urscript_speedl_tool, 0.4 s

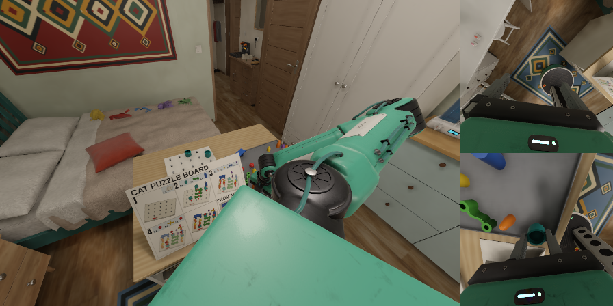R 144 641 392, -1 100 0, 73 0 -69, 39. L -646 248 -194, 0 100 0, 57 0 82, 110. Base. Head -55 43. Camera 696, 0 68 73, 100 0 0

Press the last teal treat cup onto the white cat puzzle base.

speedl(in_tool([0.132, -0.051, -0.177, 0.00, 0.00, 0.01]), a=5) # right
rq_move(189) # right
speedl(in_tool([-0.001, -0.001, 0.000, 0.00, 0.00, 0.00]), a=5) # left
rq_move(0) # left
set_base([0.000, 0.000, 0.000])
set_head([0.00, 0.00])
